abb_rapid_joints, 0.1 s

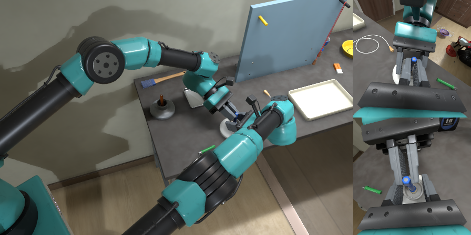R joints -4 79 31 40 82 74, 803 -24 836, -17 85 -50, 98 20 1, 45. L joints -5 67 56 56 54 -109, 801 -14 869, 17 -89 -42, -98 -19 0, 10. Camera 275 -365 1664, 36 47 -80, 78 -62 -1
T_ROB_R: MoveAbsJ [-3.6,79.0,31.0,39.8,81.9,73.6], vmax, fine, tool0;
T_ROB_R: g_MoveTo 44.5;
T_ROB_L: MoveAbsJ [-5.4,67.5,55.8,56.0,54.3,-109.3], vmax, fine, tool0;
T_ROB_L: g_MoveTo 10.1;

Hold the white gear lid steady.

T_ROB_R: g_MoveTo 34.9;
T_ROB_L: MoveAbsJ [-5.3,67.8,55.7,56.1,54.3,-109.6], vmax, fine, tool0;
T_ROB_L: g_MoveTo 0.5;
